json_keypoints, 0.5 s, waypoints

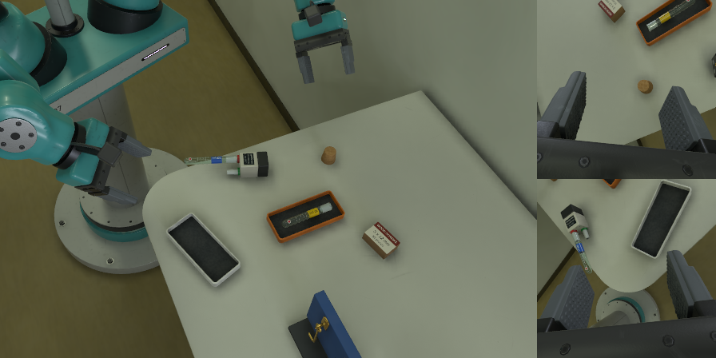R 536 -215 971, 44 52 -73, 51 -82 -28, 70. L 615 191 979, 66 -35 -67, -73 -50 -46, 70. Camera 966 -420 1599, -35 46 -82, 74 67 6
{"right": {"points": [483.5, -277.9, 1058.2, 513.5, -178.3, 983.2, 559.2, -252.1, 957.9]}, "left": {"points": [535.4, 232.2, 1059.2, 581.7, 167.9, 958.5, 647.7, 213.2, 1000.4]}}

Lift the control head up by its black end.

{"right": {"points": [511.6, -250.5, 1043.2, 526.0, -141.8, 979.4, 575.1, -199.1, 946.2]}, "left": {"points": [554.2, 226.0, 1032.0, 570.0, 143.6, 935.1, 650.0, 167.8, 969.7]}}
